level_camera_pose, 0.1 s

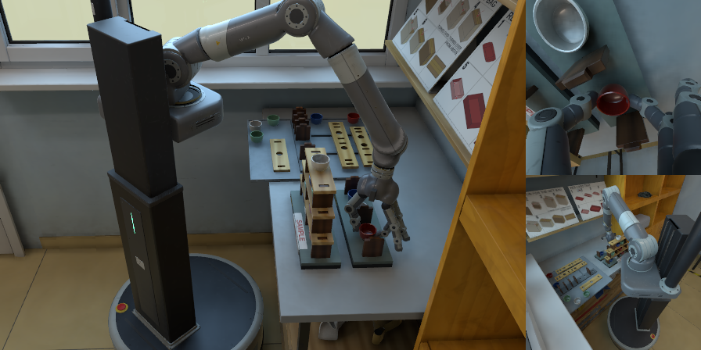R 313 957 1089, -10 98 -15, 89 2 -46, 40, tips 0 -33 176, 30 103 173, 0 30 177, -30 97 176. Base. Camera 1015, 1 58 82, 100 -1 0
R578739522490598485589502454040t500500500i500500500m500500500r500500500 B500500500

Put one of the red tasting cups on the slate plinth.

R578740522490598485589502454025t500510498i500505497m500485496
